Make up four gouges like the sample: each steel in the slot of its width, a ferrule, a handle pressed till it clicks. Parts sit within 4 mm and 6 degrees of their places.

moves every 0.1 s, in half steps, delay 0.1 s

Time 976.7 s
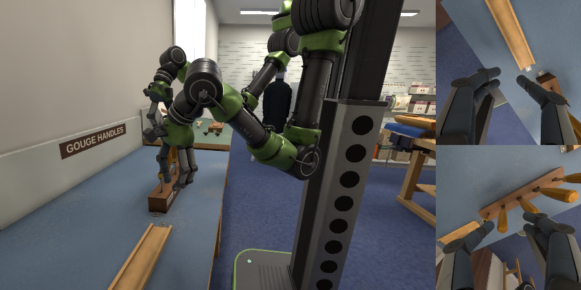C516 R451535435504600504547495588049t500467645i512533646m488533646e521528478 L475554361494600493423500564027t500523646i512479647m488479647e556546387

R470524628499500502500
R477534629
R482542628
R490546628
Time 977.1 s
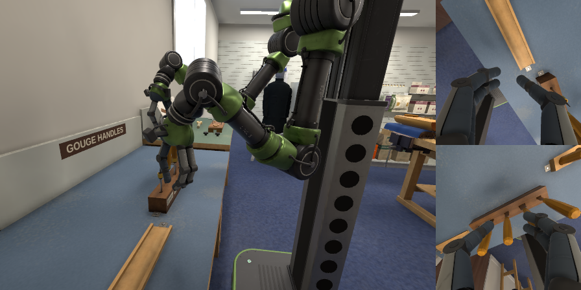C516 R445539456503600503546496588049t500467645i512533646m488533646e522530488 L475554361494600493423500564027t500523646i512479647m488479647e556546387

R494546629
R500548628499500502500
R501550626499502502500
R505552624
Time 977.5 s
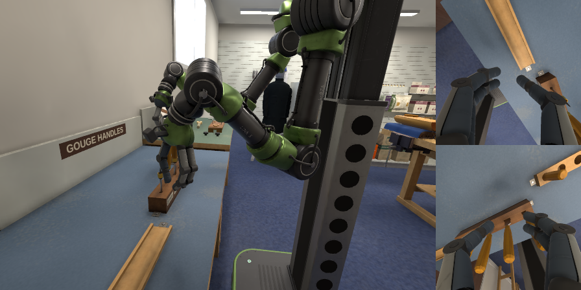C516 R444547477503600502546497588049t500467645i512533646m488533646e526534497 L475554361494600493423500564027t500523646i512479647m488479647e556546387

R506552625499502502500
R509554622
R509550615499502502500
R511548601499502502500
